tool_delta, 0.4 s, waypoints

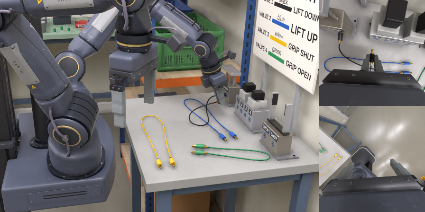R -43 333 728, 0 100 0, -41 0 -91, 110. L 230 591 1372, 33 94 10, 30 0 -96, 13. Base. Camera 663, 0 41 91, 100 -1 0

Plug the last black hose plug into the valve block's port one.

R500500500 L513506529497501508487 B500500500
